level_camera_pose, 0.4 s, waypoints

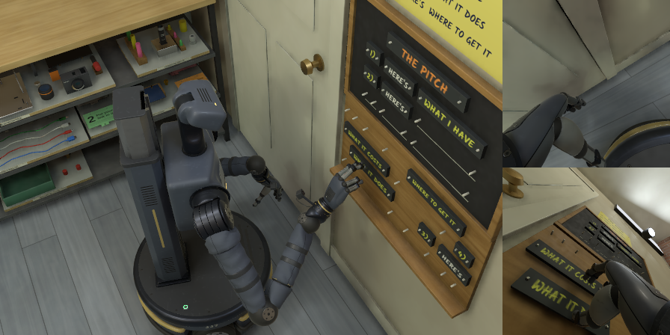R 259 1443 1281, 90 -2 45, -1 -100 -1, 61, tips 15 9 124, 23 85 125, 6 85 125, -10 40 66, -21 39 60. L -46 1874 1540, -29 94 -18, -79 -35 -51, 96, tips 15 12 123, 21 -106 124, 4 -106 125, -13 -107 122, -28 -104 102. Base. Camera 2207, -4 73 68, 100 6 0
R565861570590498545499400499061t500500500i500500500m500500500r500500500l500500500 L489969635471594482421465449096t500500500i500500500m500500500r500500500l500500500 B500500500

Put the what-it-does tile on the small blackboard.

R572866575589498545499400499061t500499500
